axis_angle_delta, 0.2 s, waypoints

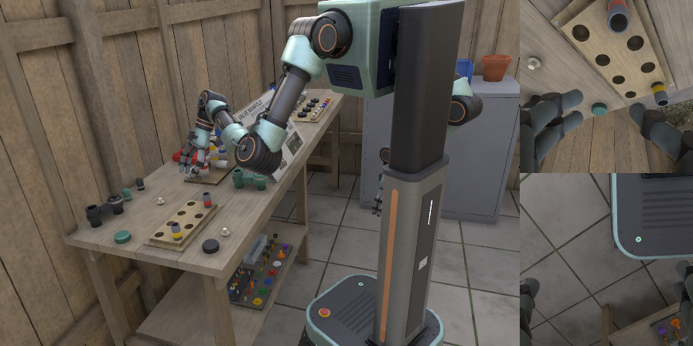R 119 -236 620, 0 0 -100, 0 100 0, 126, tips 0 -75 146, 12 74 147, -12 74 147. L 402 480 944, 5 49 -87, -99 10 1, 44, tips 0 31 145, 12 -30 146, -12 -30 146. Base. Camera -625 957 1451, 72 -54 -43, -63 -78 -8

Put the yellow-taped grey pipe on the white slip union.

right position: 0.0 0.0 0.0
left position: -3.7 4.0 -1.3; rotation: 0.09 0.01 1.00 13.1; gripper: 4.4; thumb: 0.0 0.1 0.0; index: 0.0 -0.1 0.0; middle: 0.0 0.0 0.0
base: 0.0 0.0 0.0
